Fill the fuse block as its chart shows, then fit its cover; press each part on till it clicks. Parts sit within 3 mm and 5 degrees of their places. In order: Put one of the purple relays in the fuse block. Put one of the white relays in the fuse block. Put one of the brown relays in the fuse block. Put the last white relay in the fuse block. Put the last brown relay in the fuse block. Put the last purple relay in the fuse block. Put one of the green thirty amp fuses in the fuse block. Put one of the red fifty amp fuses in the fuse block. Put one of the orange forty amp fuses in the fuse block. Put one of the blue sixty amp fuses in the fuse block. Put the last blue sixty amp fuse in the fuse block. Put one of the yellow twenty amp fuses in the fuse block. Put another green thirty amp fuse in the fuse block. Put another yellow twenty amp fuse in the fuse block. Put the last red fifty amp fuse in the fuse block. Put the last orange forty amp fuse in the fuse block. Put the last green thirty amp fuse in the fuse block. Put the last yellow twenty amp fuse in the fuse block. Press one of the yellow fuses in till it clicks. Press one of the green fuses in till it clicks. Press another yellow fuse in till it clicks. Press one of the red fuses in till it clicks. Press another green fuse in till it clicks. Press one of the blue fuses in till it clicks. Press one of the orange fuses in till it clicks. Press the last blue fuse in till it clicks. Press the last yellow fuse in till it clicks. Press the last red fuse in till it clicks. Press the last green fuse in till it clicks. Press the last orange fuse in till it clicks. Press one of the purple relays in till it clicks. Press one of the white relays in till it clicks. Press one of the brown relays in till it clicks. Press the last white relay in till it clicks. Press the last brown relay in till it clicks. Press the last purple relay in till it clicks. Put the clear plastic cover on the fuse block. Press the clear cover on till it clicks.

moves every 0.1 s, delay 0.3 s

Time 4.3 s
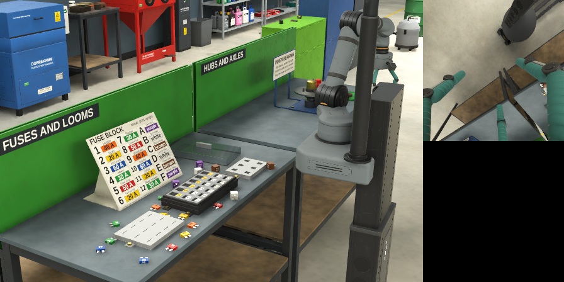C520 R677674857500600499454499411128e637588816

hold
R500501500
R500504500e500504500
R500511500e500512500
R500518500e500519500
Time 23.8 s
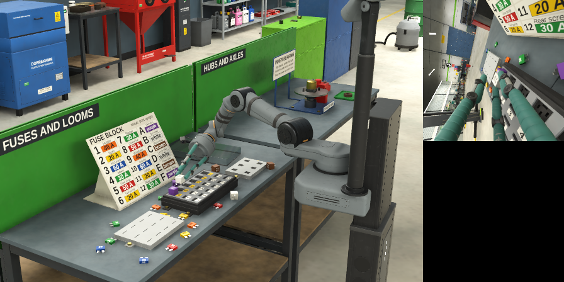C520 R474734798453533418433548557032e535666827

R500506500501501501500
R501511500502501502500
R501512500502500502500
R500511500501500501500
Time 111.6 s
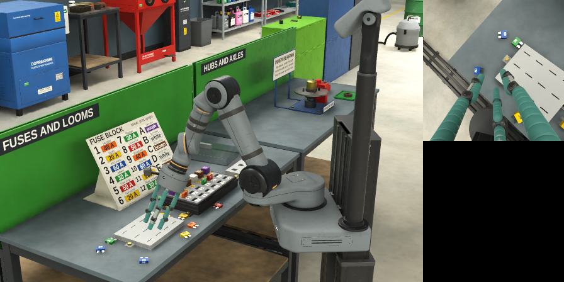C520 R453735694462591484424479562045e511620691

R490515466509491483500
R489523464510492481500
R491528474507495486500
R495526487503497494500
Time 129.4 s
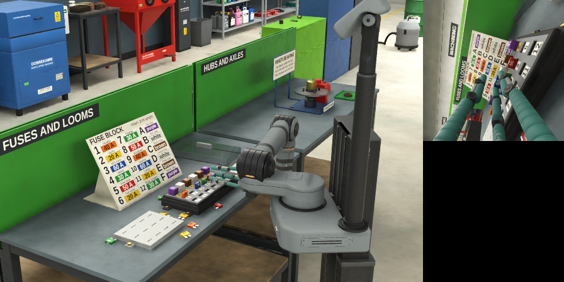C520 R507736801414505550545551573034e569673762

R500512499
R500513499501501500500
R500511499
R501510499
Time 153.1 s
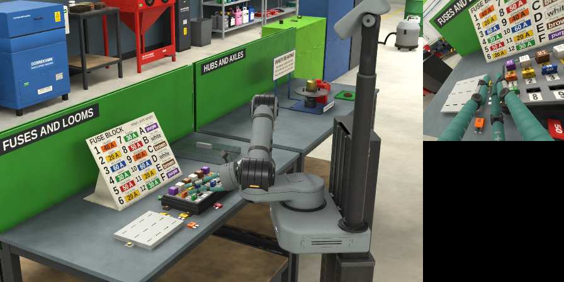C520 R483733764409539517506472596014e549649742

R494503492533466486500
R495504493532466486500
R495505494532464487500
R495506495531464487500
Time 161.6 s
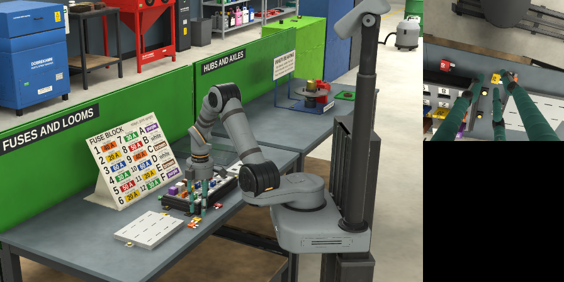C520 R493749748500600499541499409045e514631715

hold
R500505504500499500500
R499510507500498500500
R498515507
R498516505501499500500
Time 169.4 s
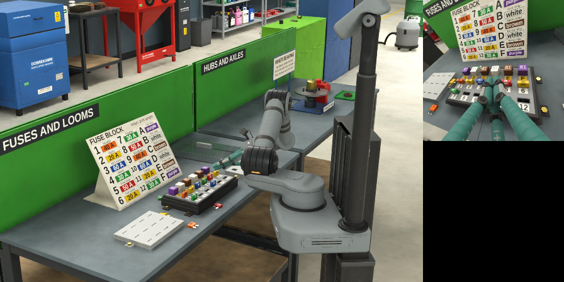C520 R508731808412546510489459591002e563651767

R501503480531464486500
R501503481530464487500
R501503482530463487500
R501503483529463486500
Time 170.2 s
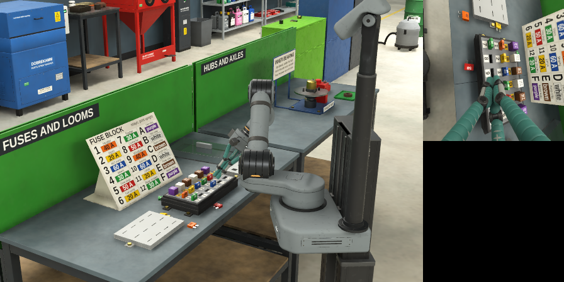C520 R509733791443582489422443475002e547638755

R498508485517461481500
R497511487513462480500
R496514488510465480500
R497519492506474484500
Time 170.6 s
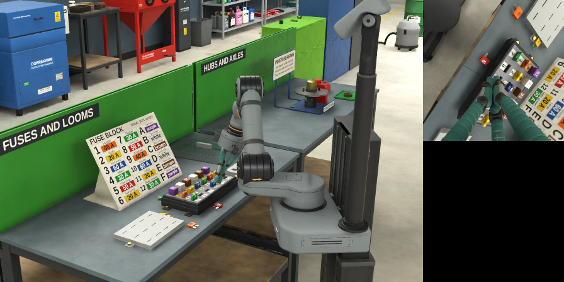C520 R509736785471596494443478421002e535632742

R498520495502483490500
R499514497500492495500
hold
R500500499
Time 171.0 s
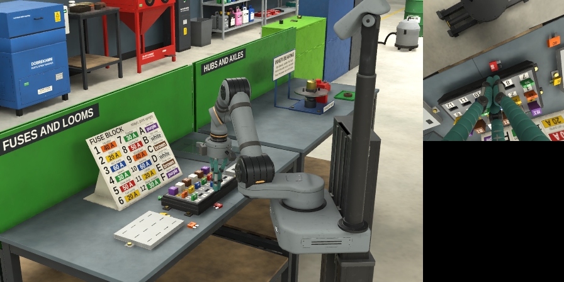C520 R508743780498600499483499402002e524632736

hold
R501501499500500500500
R503508495500499500500e501504495
R504516490500498500500
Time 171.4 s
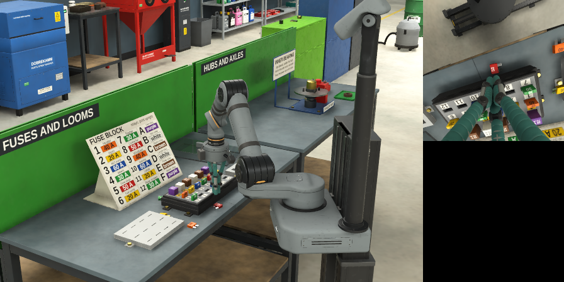C520 R508745780501600499487499401002e521634737

R504522491
R503524495
R501519498
R500511499501501501500
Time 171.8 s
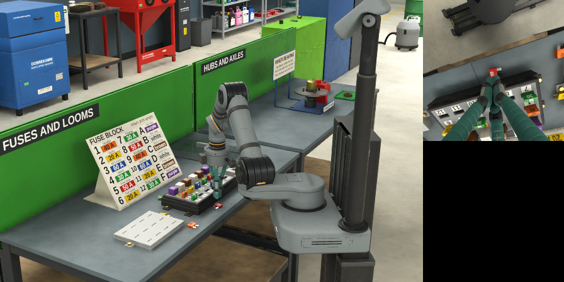C520 R509749777501600499489499401002e521636736

R501504497501506501500
R502504494500514500500
R503504490499522500500
R504504486499527500500
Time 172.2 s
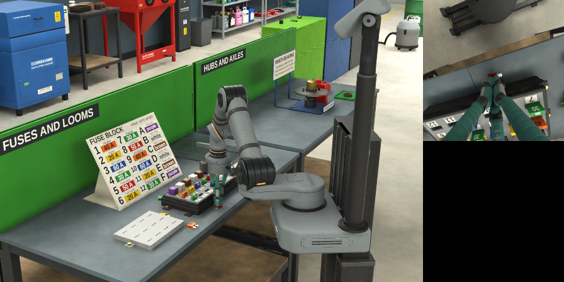C520 R510756776500600500487500401002e521639738

R503504486499524500500
R502503489499519500500
R501500493498511500500
R501495497499502500539
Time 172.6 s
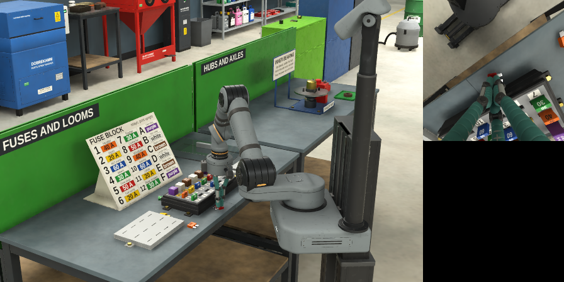C520 R511755773500600501457501410002e522638735

R504488500500485500500
R507483501500470500500
R508486501499464500500
R507491501499466500500
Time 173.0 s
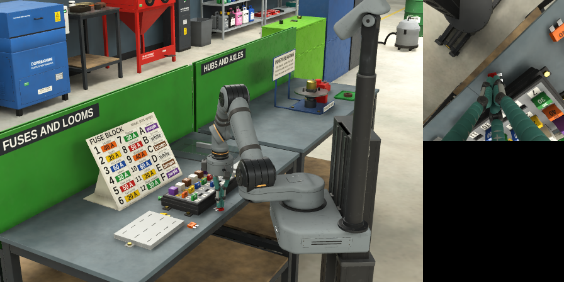C520 R512754771500600500449500414003e522637733

R504496500500478500500
hold
hold
R500500501
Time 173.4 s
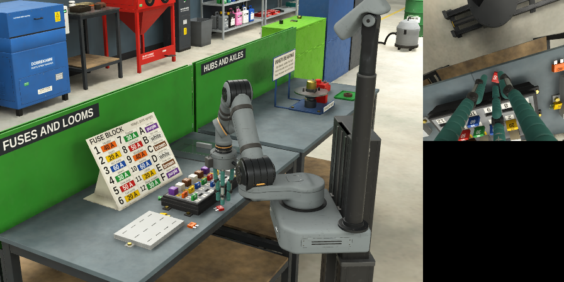C520 R515749771500600499495499400035e525633732

R500501501
R501505503499502500500
R502510504499504500500
R501514504500505500500
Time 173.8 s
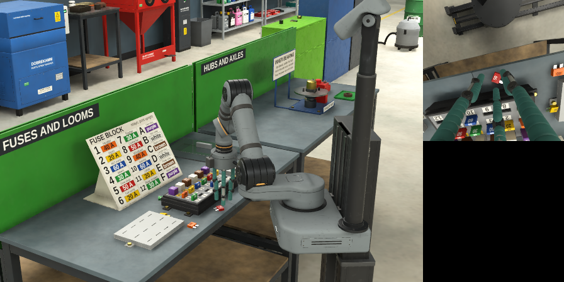C520 R515749771500600499498499400045e525632732

R501516503
R500513502500501500500
R500509501500501500460
R500505500500501500460
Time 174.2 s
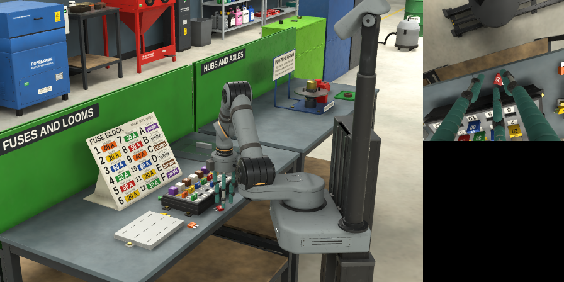C520 R516753773500600499493499400045e525635735

R500503500500500500460
R500501500500500500461
hold
hold
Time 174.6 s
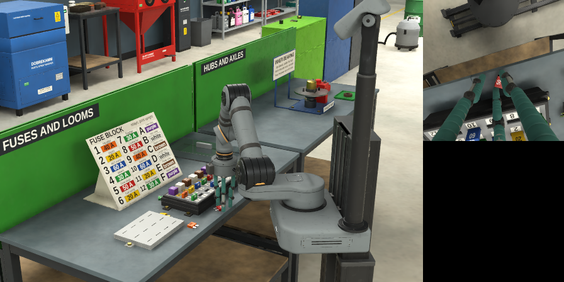C520 R516757773500600498492498400036e524638738

hold
hold
R500490500500503503500
R500479499499509506500
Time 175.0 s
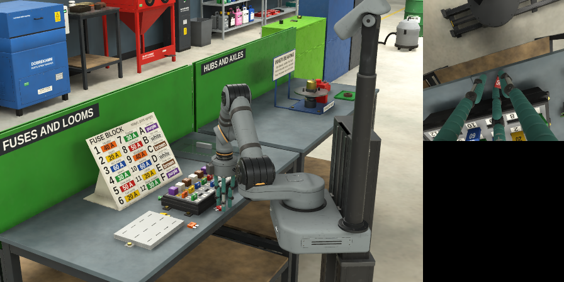C520 R516757773500600498491498400034e524638738

R502476498496521512500
R502482497492532517500
R501487498488537520500
R500489497485539520500
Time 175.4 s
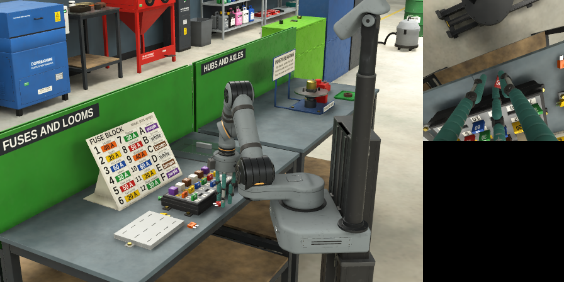C520 R516751773493600498481497402034e527635736

R499489497481539519500
R497488497478539518500
R496488498476538516500
R495487498474538515500
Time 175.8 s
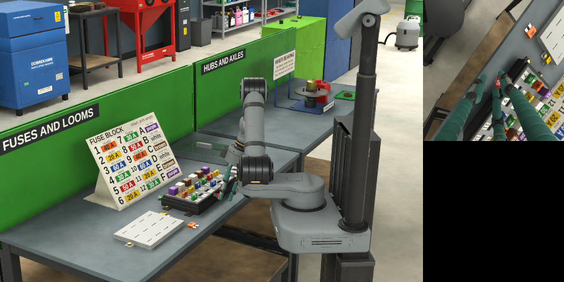C520 R516745771463593492437468429034e539632738

R493487499472537514500e522510511
R492487500470536514500
R490488500469535513500
R490488502469535513500
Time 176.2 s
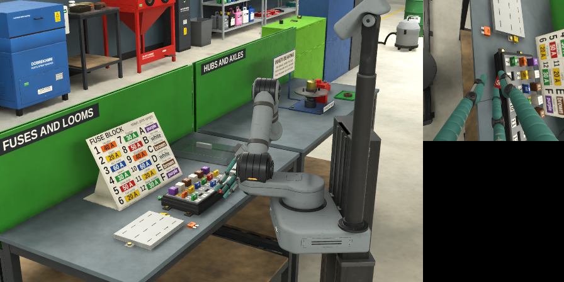C520 R514740770437577489424436490034e550634744

R488489503469534514500
R487491504468534514500
R487493506468533515500
R487495507468532517500
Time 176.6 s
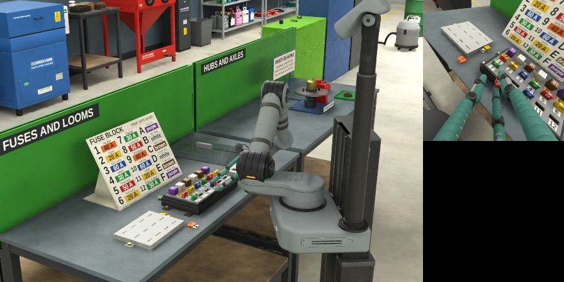C520 R509734771419559497450435557034e558638748

R487496507469531519500
R487498507470529520500
R488500507470527523500
R489501508472525525500
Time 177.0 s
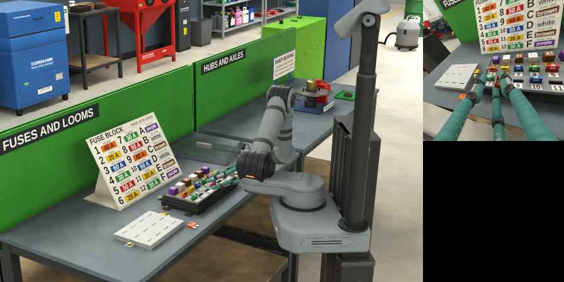C520 R503731774410540515502468595034e564643751

R489502508474523527500
R488504507476519527500
R490510506483513521500
R493514505490507513500
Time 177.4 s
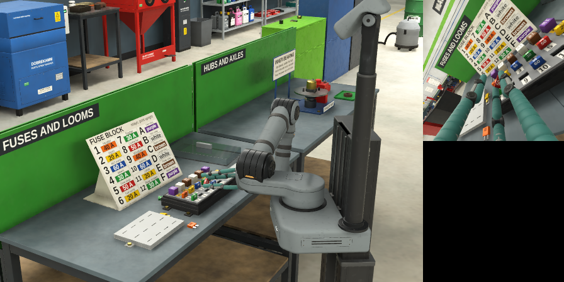C520 R498731778410519539542519589034e568656756

R497510502496504506500
R499504500499501502500
hold
hold
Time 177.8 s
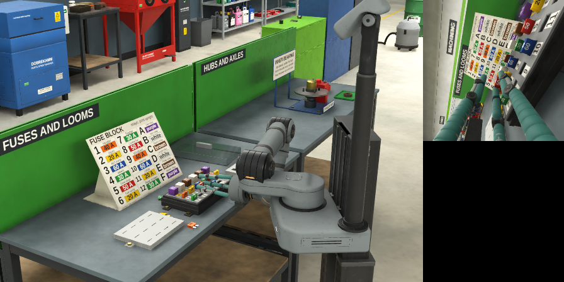C520 R495735780414505551546551573034e566675761

R500504501499500500500
R499509501498500501500
R499511501
R500510501
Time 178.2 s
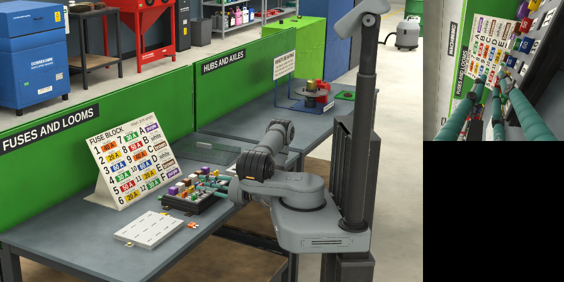C520 R494736780414505551546551573034e565677761

R501509500
R501509499
R501506499
hold
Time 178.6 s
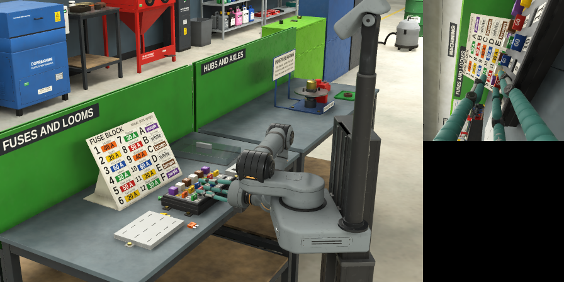C520 R494740781414504551545553572034e565682762

R501501500499500499500
hold
R501501499499500499510
R501501499500500499505
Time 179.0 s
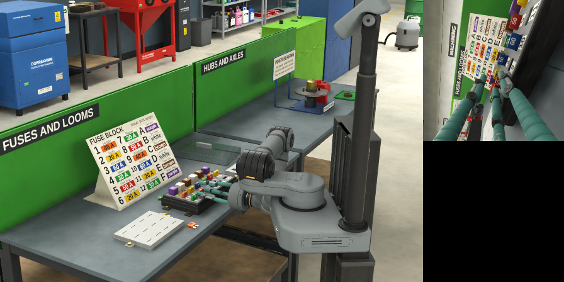C520 R494742780414504551545553572034e566684762

hold
hold
R499499500
R500493500
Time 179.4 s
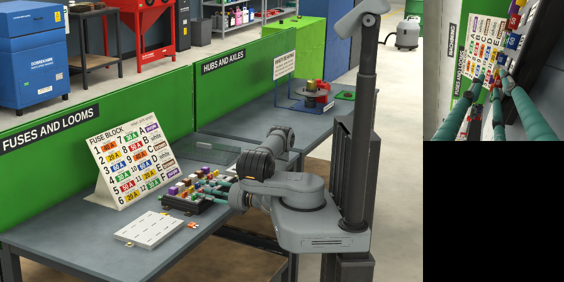C520 R495742780414505552546553572041e566684762

R500487500
R500483500
R500483498502499498500
R497488488514493486500
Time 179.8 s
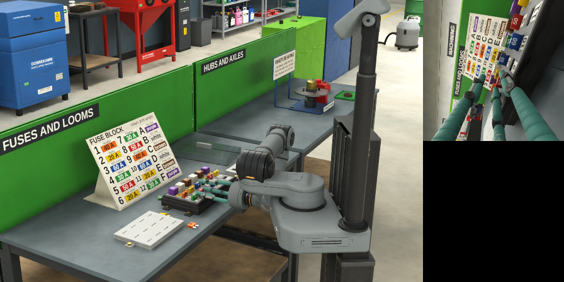C520 R495740780414505551546553572039e566683762

R494494478526487474461
R494498475532483470500
R495500479534481472500
R496501483534478475500
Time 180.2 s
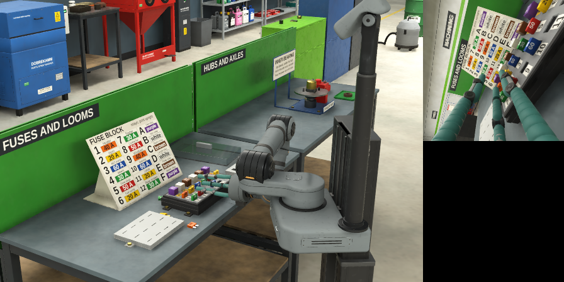C520 R494734777412511547547535581039e566673760

R497501484534476476500
R498501483535475478500
R499502483535473480500
R499503484535472483500
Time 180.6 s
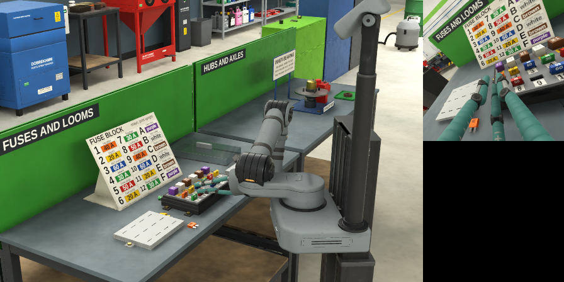C520 R492734768409528530522473594015e562657752

R500503486535471485500
R500503487535470486500
R500503487536468487500
R500503488536468488500
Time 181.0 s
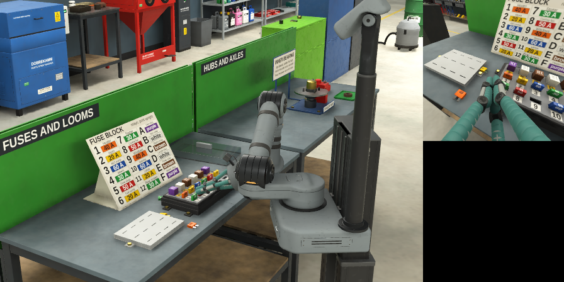C520 R491735760411543512474428565002e555646744

R500502489535467489500
R500502489534466490500
R500502490533465491500
R499501491532465492500
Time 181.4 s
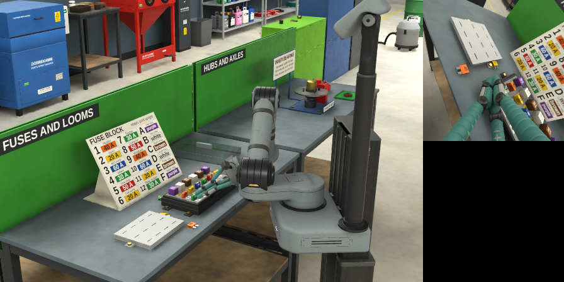C520 R492737755418557498443418500002e549640737

R498500491532464492500
R497500491532463492500
R497501491530463491500
R496501491529462491500
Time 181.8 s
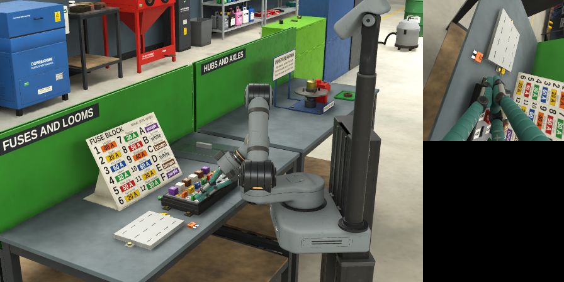C520 R492737751430571489452442434002e542635730

R495500491527461490500
R494500490525460490500
R493501489524460489500
R493502489522459488500
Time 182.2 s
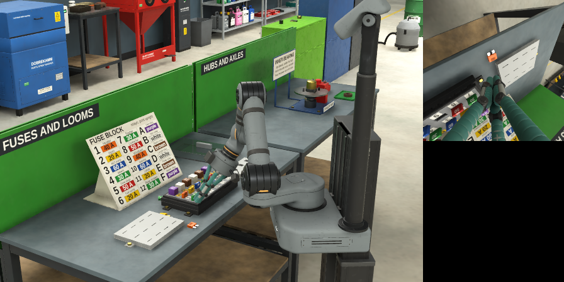C520 R490738747447584489497485401002e535631719

R492503489519459487500
R491506489516457486500
R491508488514457486500
R492511487511458486500
